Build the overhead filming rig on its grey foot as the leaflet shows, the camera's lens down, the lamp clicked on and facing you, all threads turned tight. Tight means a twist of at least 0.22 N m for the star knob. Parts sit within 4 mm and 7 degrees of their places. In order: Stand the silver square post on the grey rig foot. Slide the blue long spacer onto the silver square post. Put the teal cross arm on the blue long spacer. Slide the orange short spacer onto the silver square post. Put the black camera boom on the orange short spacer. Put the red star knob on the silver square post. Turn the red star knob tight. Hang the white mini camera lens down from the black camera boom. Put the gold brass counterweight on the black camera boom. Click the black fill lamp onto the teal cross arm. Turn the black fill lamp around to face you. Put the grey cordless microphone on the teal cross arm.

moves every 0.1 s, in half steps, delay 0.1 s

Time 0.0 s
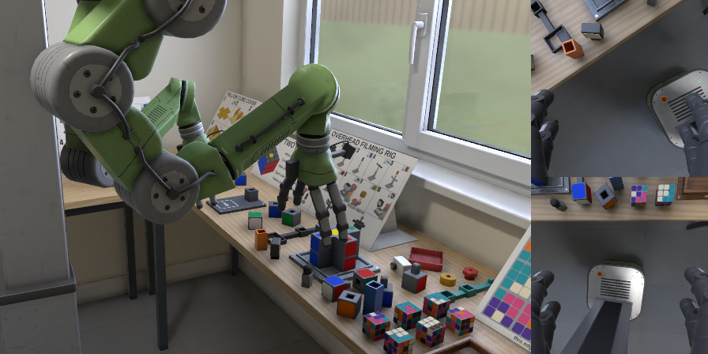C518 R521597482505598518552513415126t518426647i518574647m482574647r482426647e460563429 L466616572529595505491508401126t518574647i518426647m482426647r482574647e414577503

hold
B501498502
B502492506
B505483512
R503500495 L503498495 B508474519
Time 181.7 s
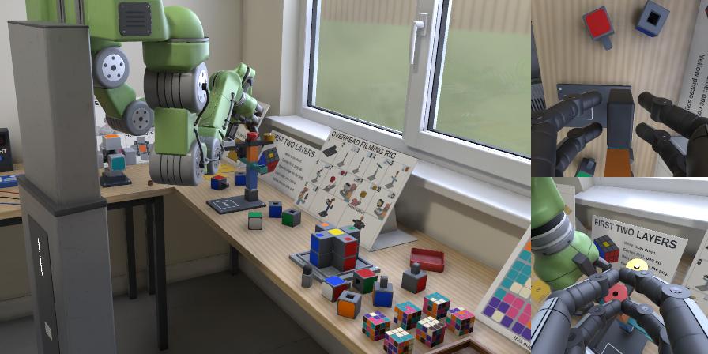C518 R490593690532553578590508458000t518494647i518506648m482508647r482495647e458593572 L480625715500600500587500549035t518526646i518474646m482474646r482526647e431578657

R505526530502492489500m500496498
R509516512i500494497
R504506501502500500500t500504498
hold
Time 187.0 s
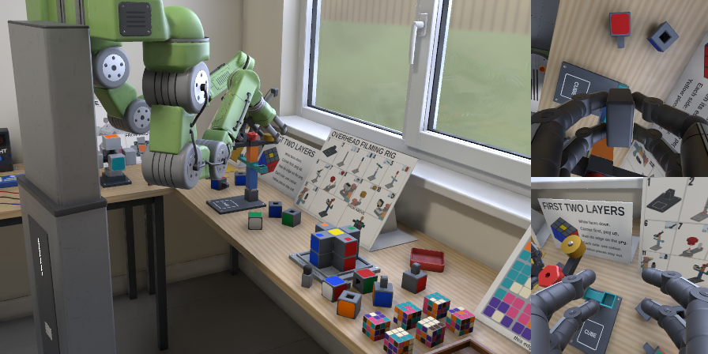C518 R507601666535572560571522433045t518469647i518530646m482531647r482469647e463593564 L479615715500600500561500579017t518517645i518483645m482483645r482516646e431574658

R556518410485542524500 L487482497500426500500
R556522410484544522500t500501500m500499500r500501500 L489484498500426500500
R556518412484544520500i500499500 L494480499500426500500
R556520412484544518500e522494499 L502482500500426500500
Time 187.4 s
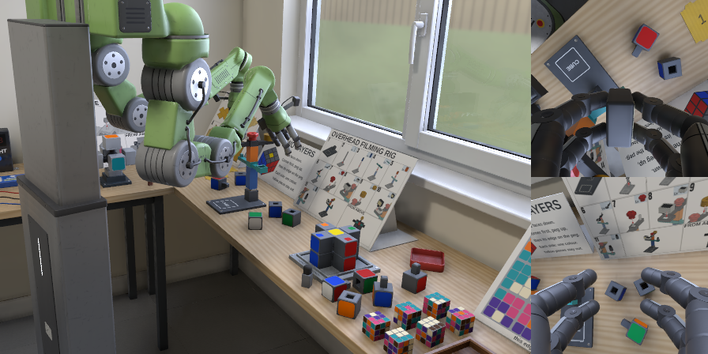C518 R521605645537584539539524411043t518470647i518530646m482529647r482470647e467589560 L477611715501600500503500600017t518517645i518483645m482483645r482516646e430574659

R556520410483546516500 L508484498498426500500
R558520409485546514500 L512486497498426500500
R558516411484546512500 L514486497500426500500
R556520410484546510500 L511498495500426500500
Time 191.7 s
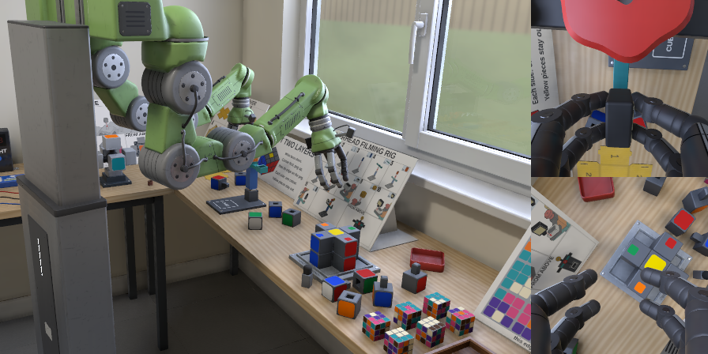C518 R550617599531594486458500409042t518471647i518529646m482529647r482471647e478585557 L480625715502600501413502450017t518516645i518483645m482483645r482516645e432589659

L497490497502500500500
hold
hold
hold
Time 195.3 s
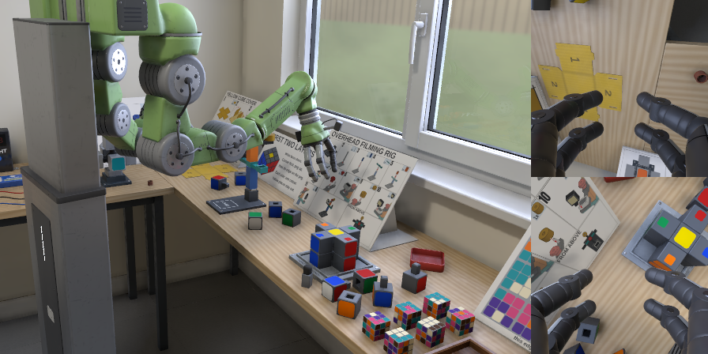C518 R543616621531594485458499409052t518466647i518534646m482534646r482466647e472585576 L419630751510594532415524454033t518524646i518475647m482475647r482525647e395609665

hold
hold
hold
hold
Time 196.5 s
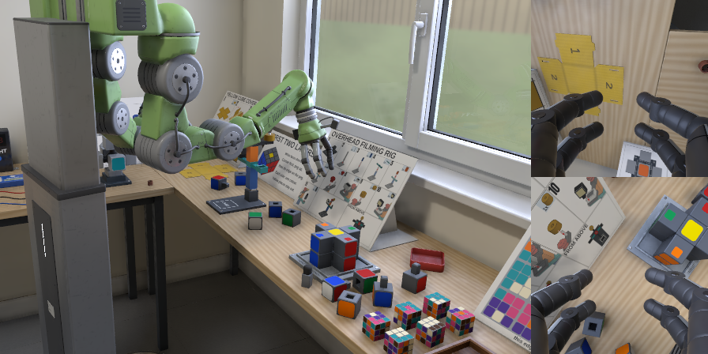C518 R542616622531594486458501409052t518466647i518534646m482534646r482466647e471585581 L418628753510594532415525454033t518524646i518475647m482475647r482525647e393609670

R504524427524536499500
R506532406531548501500
R503534395533554503500
R500534391532554505500
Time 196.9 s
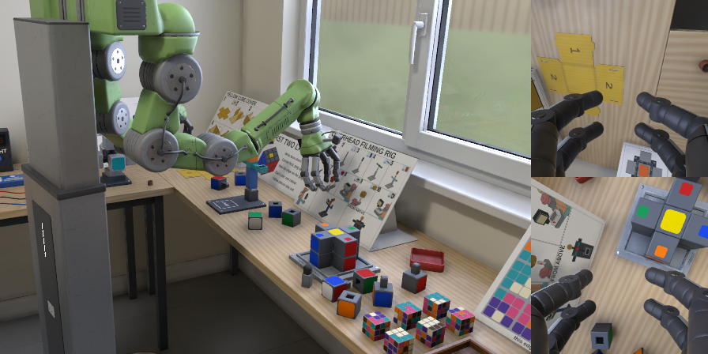C518 R543622607528596496434516427052t518466647i518534646m482534646r482466647e467592572 L418629754510594532415525454033t518524646i518475647m482475647r482525647e393609670

R494534393530554508500
R489534396531554510500
R483532397529556512500
R477530397530556514500
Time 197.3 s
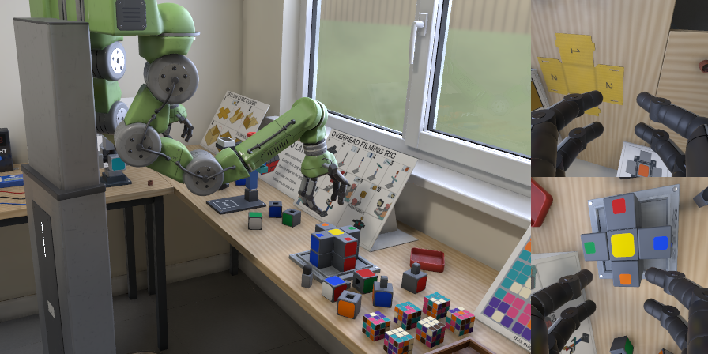C518 R542629584524597509410525465052t518466647i518534646m482534646r482466647e461601561 L418629754510594532415525454033t518524646i518475647m482475647r482525647e393609670

R471530398528554514500
R465530399526554517500
R459528400527554519500
R456528405525552521500
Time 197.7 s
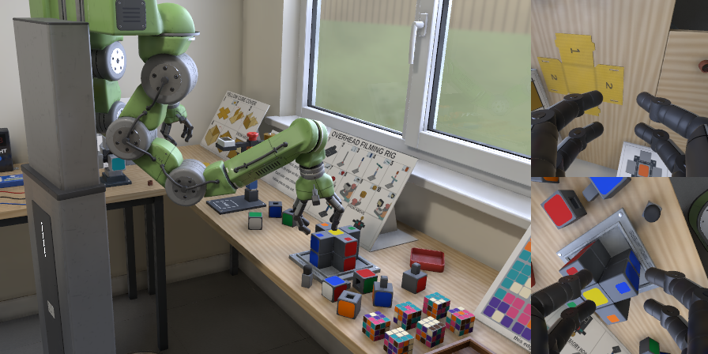C518 R535636563519596521402517509052t518466647i518534646m482534646r482466647e453605556 L418629754510594532415525454033t518524646i518475647m482475647r482525647e393609670

R461534418523546519500
R470538437518538518500
R482538467509524512500
R496534493
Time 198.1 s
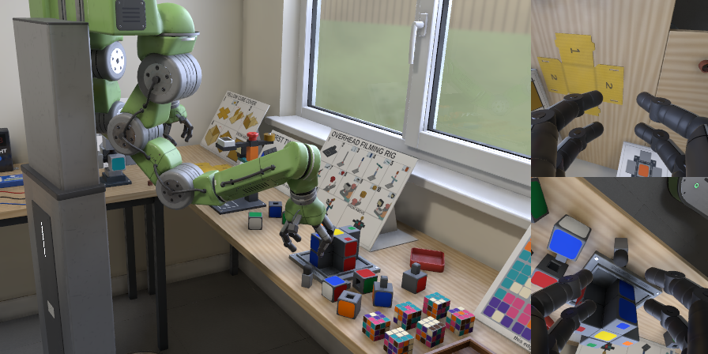C518 R527643548515594532409501541052t518466647i518534646m482534646r482466647e450607554 L418629754510594532415525454033t518524646i518475647m482475647r482525647e393609670

R500522502
hold
hold
R500498498
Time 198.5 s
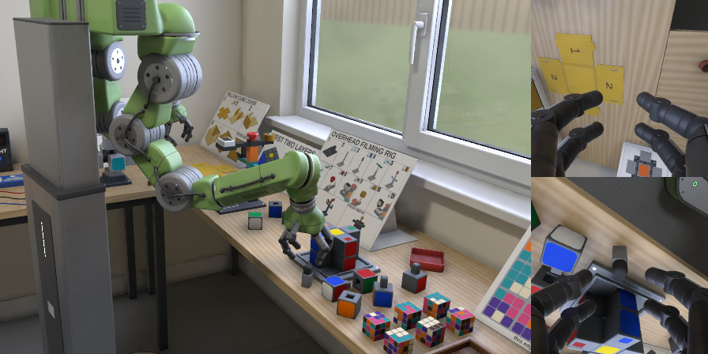C518 R527647548514594531409500542052t518466647i518534646m482534646r482466647e449609554 L418629754510594532415525454033t518524646i518475647m482475647r482525647e393609670

R500502500t500503500i500498500m500497500r500503500
R504518507t500508500i500492500m500495500r500505500
R507536515t500505500i500495500r500505500
R508548519500502500500t500505500i500495500m500495500r500505500
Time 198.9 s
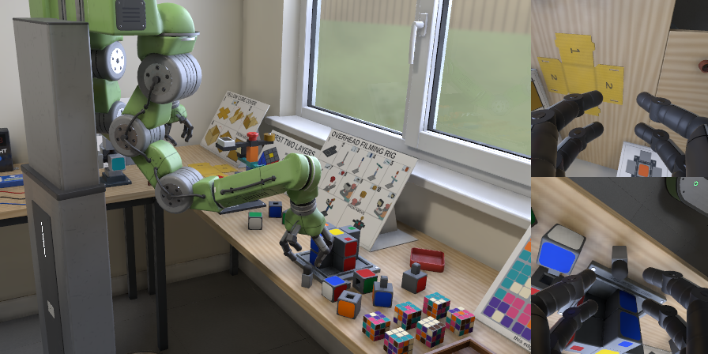C518 R528649549514594531409500542043t518471647i518530646m482531647r482469647e449610554 L418629754510594532415525454033t518524646i518475647m482475647r482525647e393609670

R509552523t500504500i500495500m500495500r500505500
R506544517i500496500m500495500r500505500
R503532512t500507499i500491498m500490498r500510498
R501516504t500501500i500499500m500498500r500502500
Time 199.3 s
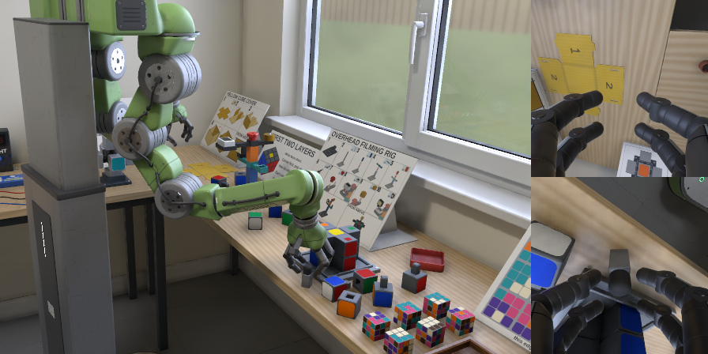C518 R530659554514594531410499543033t518476647i518524646m482525646r482475647e448614555 L418629754510594532415525454033t518524646i518475647m482475647r482525647e393609670

R500504500
hold
hold
R498500500t500503500i500498500m500498500r500503500
R498502500t500505500i500496500m500495500r500505500
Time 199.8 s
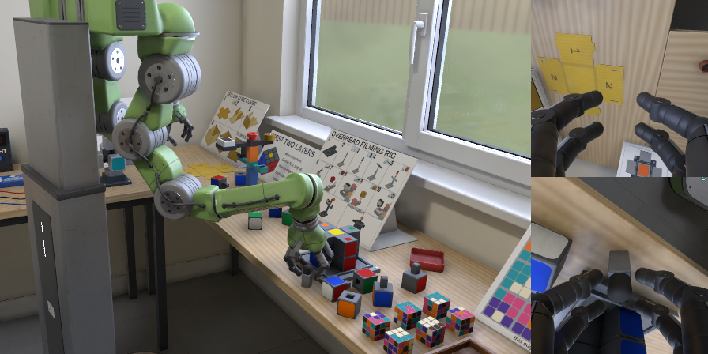C518 R530661554515594531410500543030t518477647i518523646m482523646r482477647e448614555 L418629754510594532415525454033t518524646i518475647m482475647r482525647e393609670

Ri500496500r500505500
Rt500505500i500496500m500495500r500505500
Rt500505500i500496500m500495500r500505500
Ri500496500
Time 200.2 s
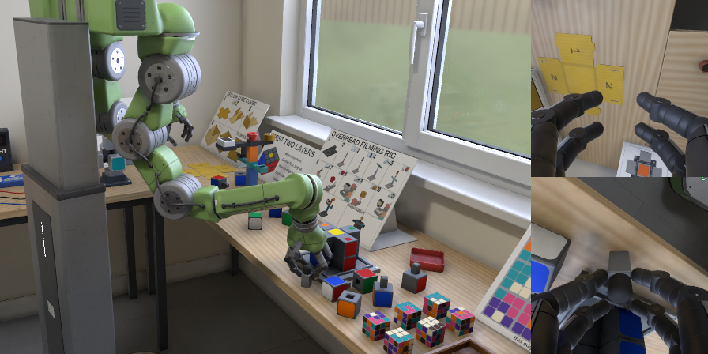C518 R530661554515594531410500543021t518483647i518519646m482518646r482482647e448614555 L418629754510594532415525454033t518524646i518475647m482475647r482525647e393609670

R500498498500502500500t500503499i500495499m500496499r500505499
Rt500509496i500486495m500488495r500512495
R500494498t500514494i500479491m500482492r500519491
R500478498t500512495i500482492m500487494r500513494
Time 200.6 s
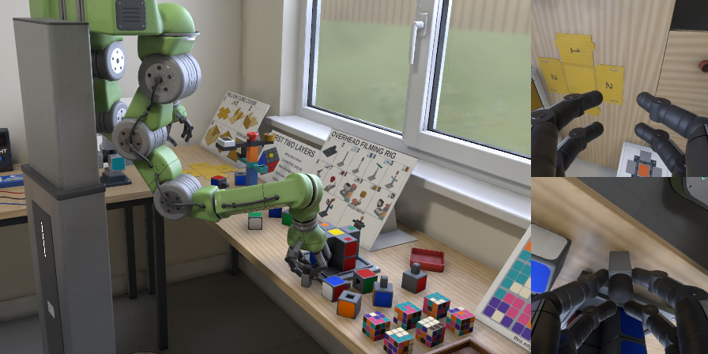C518 R530661554515594531410500544017t518484646i518518646m482509644r482492644e448614555 L418629754510594532415525454033t518524646i518475647m482475647r482525647e393609670

R500458498t500512495i500482493m500493497
R498438498t500511496i500484494m500495498r500506498
R498426500i500485495r500505498
R501422504t500510497i500486496m500496499r500504499
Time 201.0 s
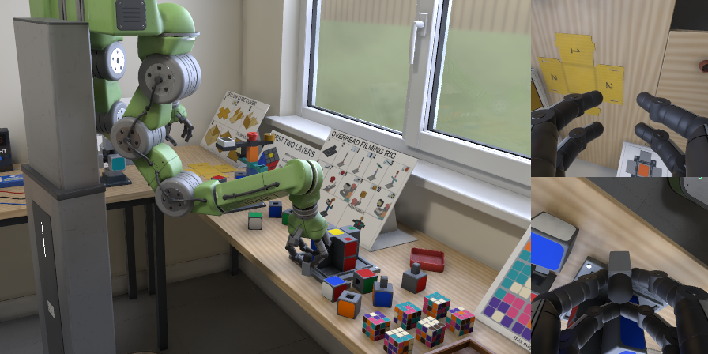C518 R530651554515594530410500544017t518484646i518517646m482506643r482494643e449612555 L418629754510594532415525454033t518524646i518475647m482475647r482525647e393609670

R504422509502498500500t500509497i500487496m500497499r500503499
R508426519500492500500t500508497i500488496m500498499r500502499
R513432532500488500500t500506497i500490496m500501500r500499500
R521444557500484500500t500505498i500492497m500502501r500498501
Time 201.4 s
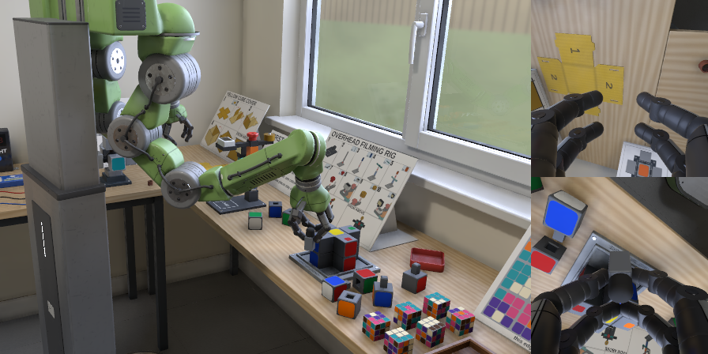C518 R531635557515594531409501541017t518485647i518518647m482507643r482494643e452606554 L418629754510594532415525454033t518524646i518475647m482475647r482525647e393609670

R524460581498480500500t500504498i500494498m500503501r500497501
R516474597498478500500t500507498i500492497m500500501r500501500
R501484604500478500500i500490497m500498500
R487488607500478500500t500509497i500489496m500496498r500504498
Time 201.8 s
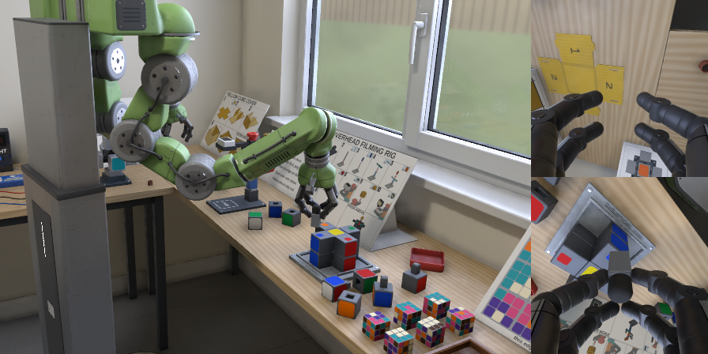C518 R535627576509595531404501527018t518484647i518518646m482509644r482492644e459601556 L418629754510594532415525454033t518524646i518475647m482475647r482525647e393609670

R476490606502478500500t500508497m500498498r500502499
R468494604502478500500t500506498i500491497m500501500r500499500
R464494604502478500500t500505498i500493498m500502501r500498501
R461494603502478500500e505500523
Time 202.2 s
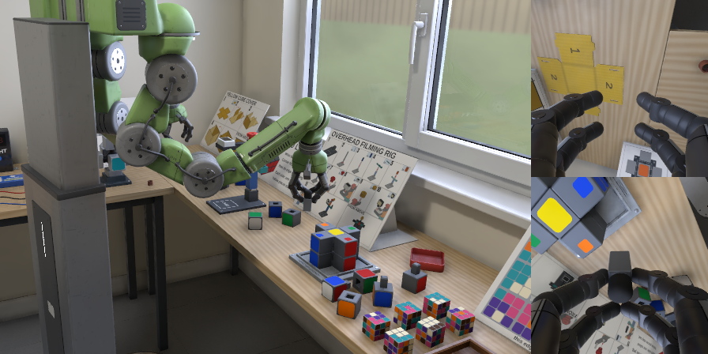C518 R530626599504595532401501511017t518484647i518518646m482508644r482493644e461602560 L418629754510594532415525454033t518524646i518475647m482475647r482525647e393609670

R461494601502478500500e508498525
R459494601502480500500e509498531
R457496602502480500500
R457494600502478502500
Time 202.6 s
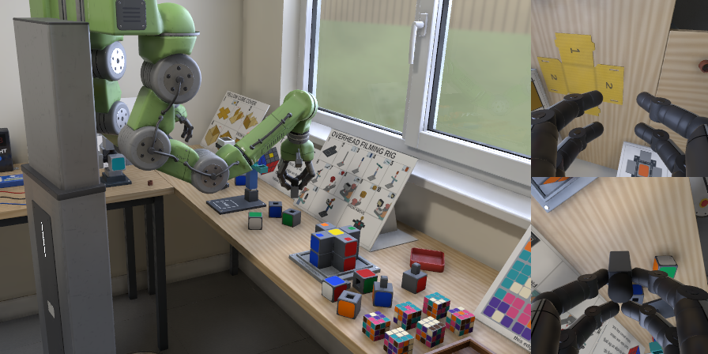C518 R520624624499595532400501493018t518484647i518518647m482509644r482492644e463601568 L418629754510594532415525454033t518524646i518475647m482475647r482525647e393609670

R457494600502478502500
R459494601502478502500
R459494601504478501500
R459494599504478501500
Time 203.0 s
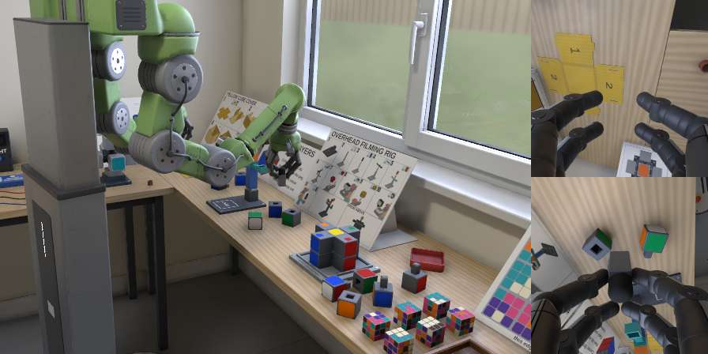C518 R512623643493595531402500479018t518484647i518518647m482509644r482492644e466600575 L418629754510594532415525454033t518524646i518475647m482475647r482525647e393609670

R459492599504478501500
R461490601504478499500
R461488601504480501500
R463484599504480501500
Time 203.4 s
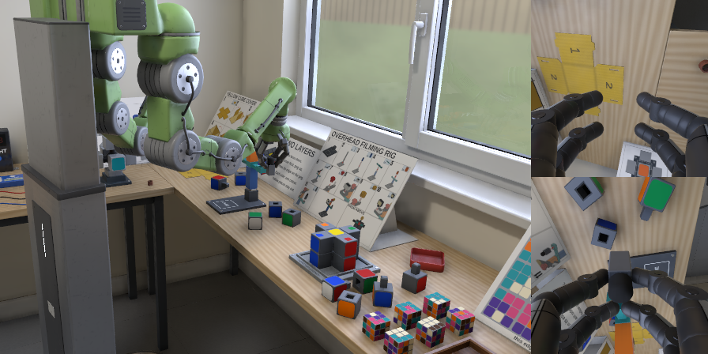C518 R503622665488594531407500463018t518484647i518518647m482509644r482492644e469597588 L418629754510594532415525454033t518524646i518475647m482475647r482525647e393609670

R469480591504480501500
R481476570504484501500
R492478547504490501500
R499498523
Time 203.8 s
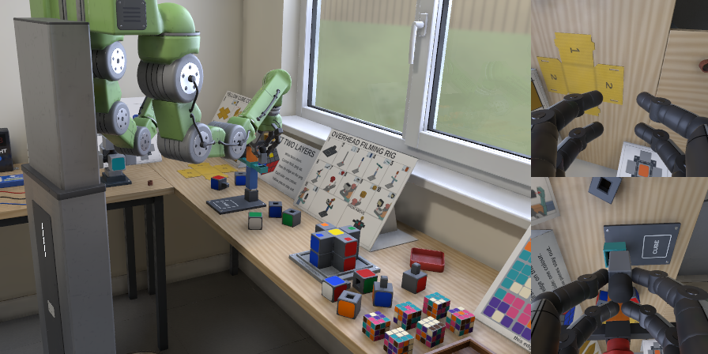C518 R497618683482594530413499451018t518484647i518518647m482509644r482492644e472591602 L418629754510594532415525454033t518524646i518475647m482475647r482525647e393609670

R502520508
R502520500
hold
R501500496
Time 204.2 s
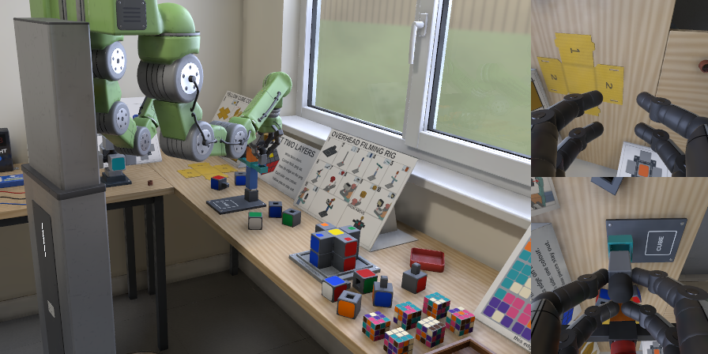C518 R498620686482593531413500450018t518484647i518518647m482509644r482492644e473591605 L418629754510594532415525454033t518524646i518475647m482475647r482525647e393610670

hold
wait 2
R499502496500498498500
R499506494
R497508497
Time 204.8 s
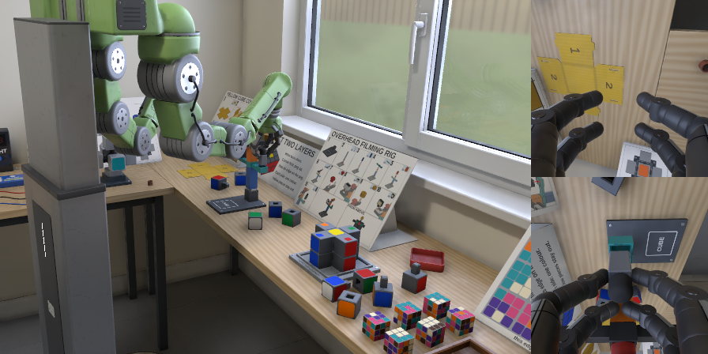C518 R498621685482594531413500450018t518484647i518518647m482509644r482492644e472591604 L418629754510594532415525454033t518524646i518475647m482475647r482525647e393609670

R499510496
R499512496
R499514496
R500512498
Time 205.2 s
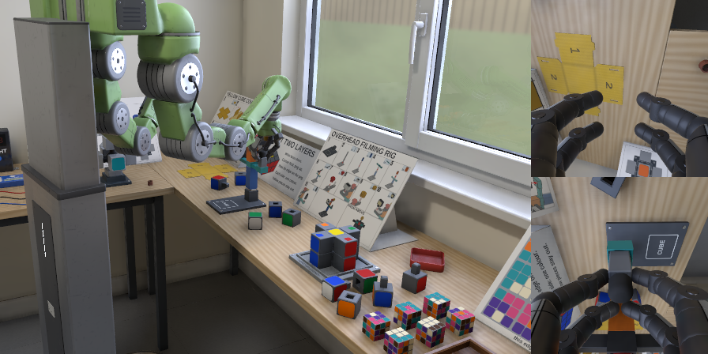C518 R497623685483594530413500450018t518484647i518518647m482509644r482492644e472592604 L418629754510594532415525454033t518524646i518475647m482475647r482525647e393609670

R500510498
hold
hold
hold
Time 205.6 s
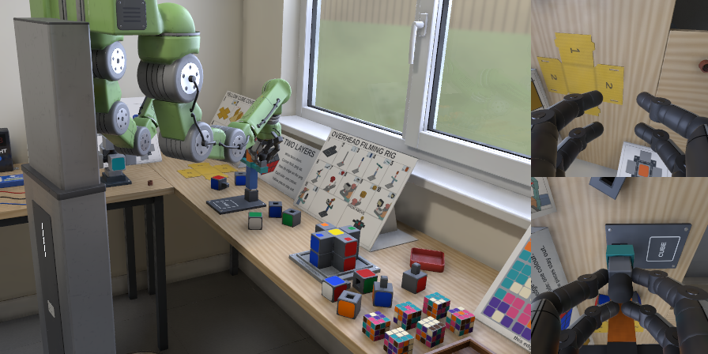C518 R497626685483594530414500450018t518484647i518518647m482509644r482492644e472593603 L418629754510594532415525454033t518524646i518475647m482475647r482525647e393609670

Rt500503499i500496499
Rt500499500i500499500
R500500498i500501500m500501500r500499500
Rt500498500i500502500m500502500r500498500
Rt500498500i500502500m500503500r500497500
Rt500497500i500503500m500504500r500496500
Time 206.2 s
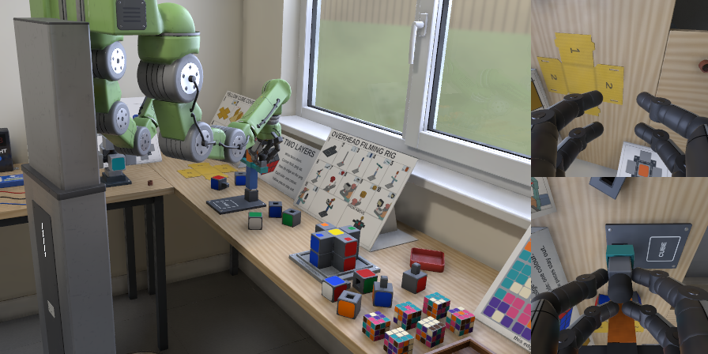C518 R497626685483594530413500450021t518482647i518520647m482510644r482491644e472593603 L418629754510594532415525454033t518524646i518475647m482475647r482525647e393609670

Rt500493500i500508500m500512502r500487502
Rt500488500i500512500m500517502r500482502
Ri500509500m500515502r500484502
Ri500504500m500510501r500490501
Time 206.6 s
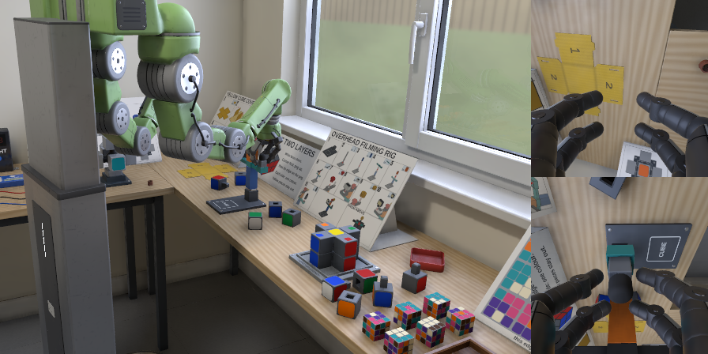C518 R497626685483594530413500450036t518474647i518527647m482521646r482480646e472593603 L418629754510594532415525454033t518524646i518475647m482475647r482525647e393609670

Rr500495500
hold
hold
Rm500501500r500499500
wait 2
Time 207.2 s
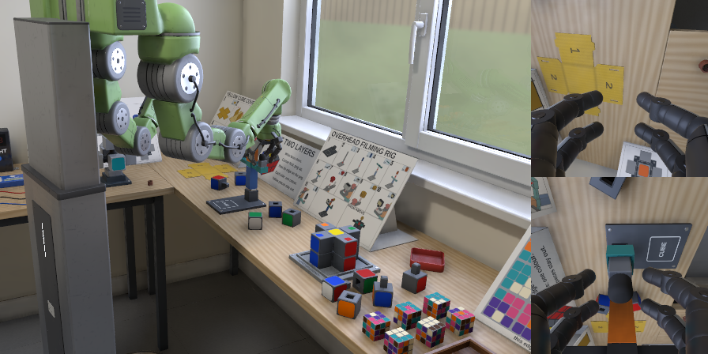C518 R497626685483594530413500450046t518469647i518531647m482530647r482469646e472593603 L418629754510594532415525454033t518524646i518475647m482475647r482525647e393609670

R504478489t500495500i500505500m500506500r500495501
R509460477500500498500t500490500i500510500m500510500r500490501
R517460457499502494500r500491500
R524476435498502490500
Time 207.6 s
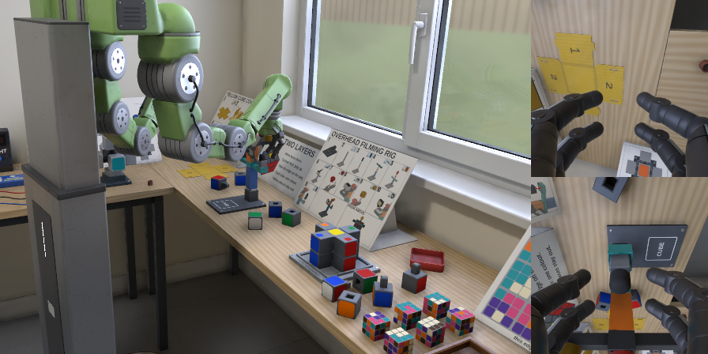C518 R499621682484594530413501450059t518462647i518537647m482537647r482463647e472592603 L418629754510594532415525454033t518524646i518475647m482475647r482525647e393609670

R532498415498504482500
R538516403497506476500
R537526400496508474500m500501500
R537530400496508474500
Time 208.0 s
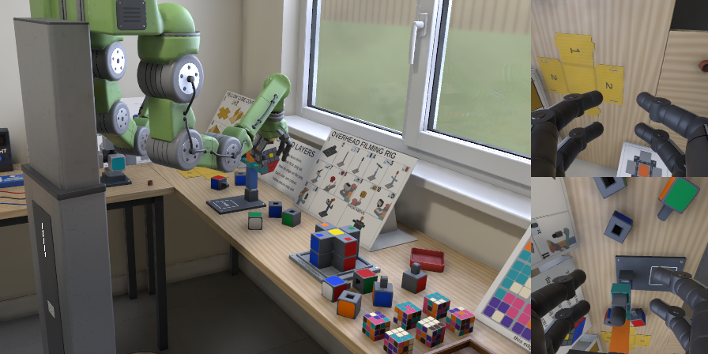C518 R506621665498595530412513453066t518459647i518541647m482540647r482459647e469596592 L418629754510594532415525454033t518524646i518475647m482475647r482525647e393609670

R539530399494508473500
R538528403494508475500
R530524422496506480500
R519518447497504486500
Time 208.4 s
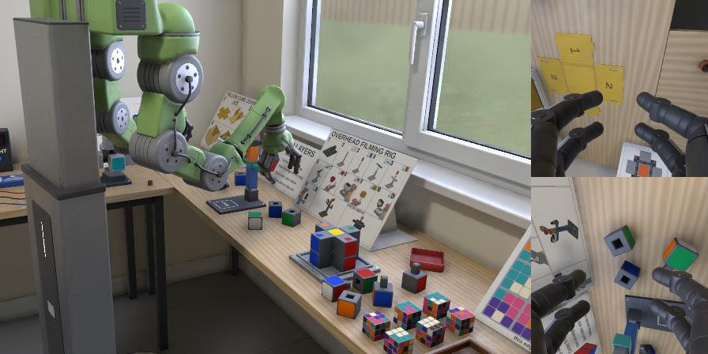C518 R515627644518595528414528458066t518459647i518541647m482541647r482459647e461604577 L418629754510594532415525454033t518524646i518475647m482475647r482525647e393609670

R510510471
R504504489497502497500
hold
R500498498
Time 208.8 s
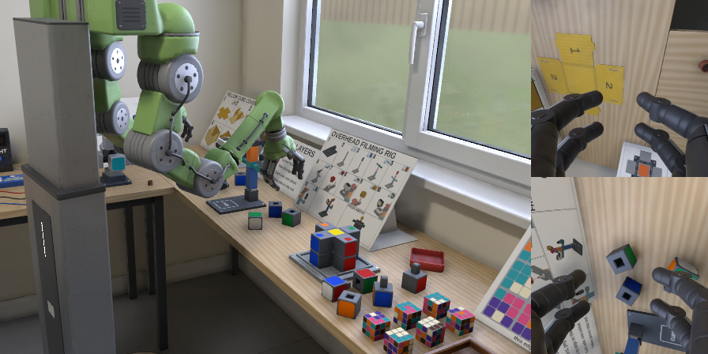C518 R517629639523594526415532459066t518459647i518541647m482541647r482459647e458607572 L418629754510594532415525454033t518524646i518475647m482475647r482525647e393609670

hold
hold
hold
hold
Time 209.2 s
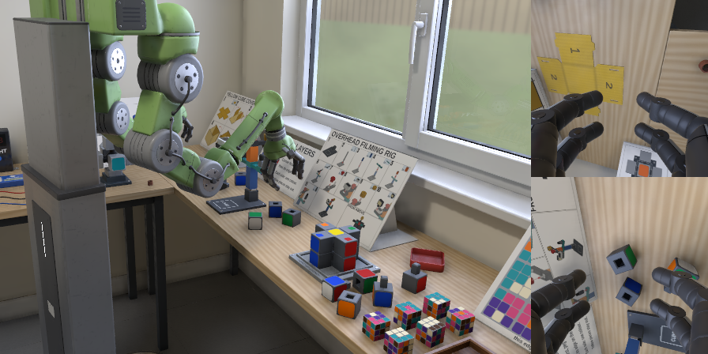C518 R517629639523594525415532459066t518459647i518541647m482541647r482459647e458607572 L418629754510594532415525454033t518524646i518475647m482475647r482525647e393609670

hold
hold
hold
hold
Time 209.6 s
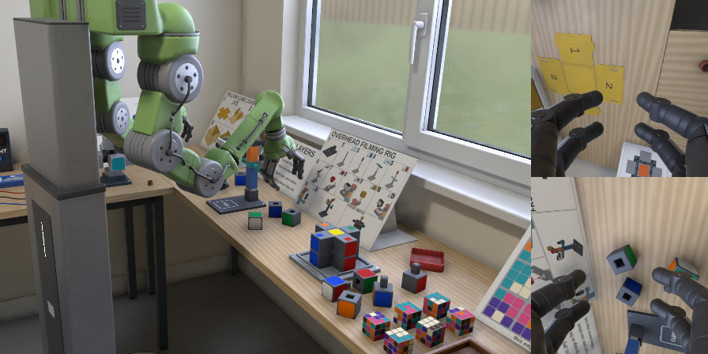C518 R517629639523594525415532459066t518459647i518541647m482541647r482459647e458607572 L418629754510594532415525454033t518524646i518475647m482475647r482525647e393609670

done
